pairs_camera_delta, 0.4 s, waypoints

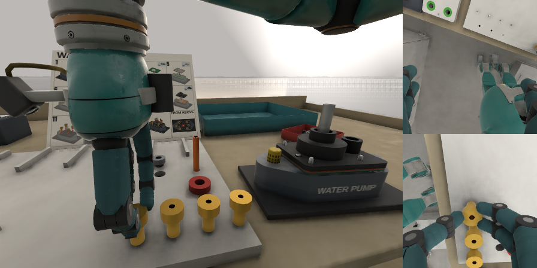R -70 78 175, 0 95 31, -21 -30 93, 15, tips 0 -16 144, 12 16 146, -12 16 146. L -355 -193 -83, 0 95 31, 88 -15 46, 126, tips 0 75 145, 12 -74 147, -12 -74 147. Base. Head -29 18. Camera 188, 0 -95 -31

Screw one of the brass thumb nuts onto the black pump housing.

R: position x=+0 y=-11 z=-4 grip=-15 thumb thumb_x=+0 thumb_y=+15 thumb_z=-6 index index_x=+0 index_y=-11 index_z=-4 middle middle_x=+0 middle_y=-11 middle_z=-4 | base forward=+0 left=+0 turn_left=+0.0 | head pan=+0.2 tilt=-0.1
